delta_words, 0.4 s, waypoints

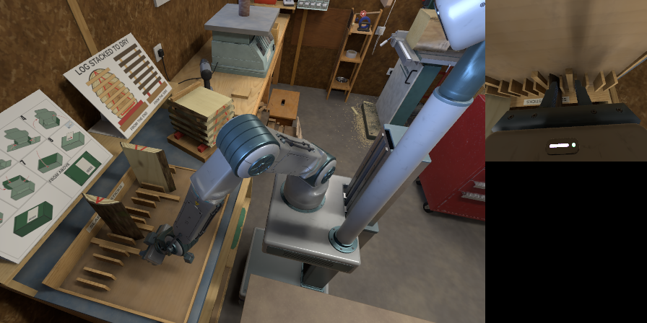R -302 771 319, -67 72 19, -26 1 -97, 34. Base. Camera 844, 1 73 68, 100 -2 0

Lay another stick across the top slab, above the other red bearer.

R left 9 down 6 near 4 ccw 1 tipleft 1 B500500500
